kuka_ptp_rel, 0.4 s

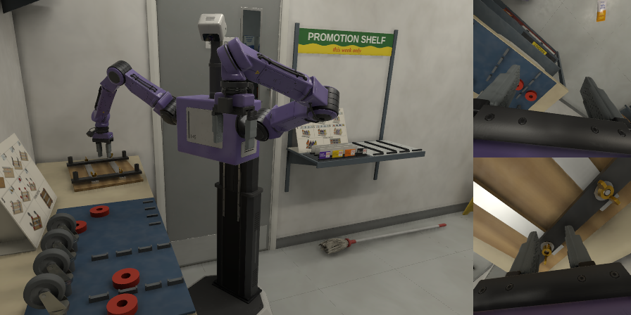R joints 144 37 -71 97 48 -51 64, 173 -690 68, 0 0 -100, 48 -88 0, 40. L joints 152 68 55 97 58 142 151, 437 392 357, 0 0 -100, 0 100 0, 94. Torso joints 779. Base. Camera 1098 906 550, -77 -58 -27, -61 79 2

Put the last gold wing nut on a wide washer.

R: PTP_REL {A1 1.20, A2 5.29, A3 -0.64, A4 -7.99, A5 -3.01, A6 -3.20, A7 -7.09}
L: PTP_REL {A1 -0.04, A2 -0.04, A3 0.03, A4 0.00, A5 0.03, A6 -0.02, A7 0.05}
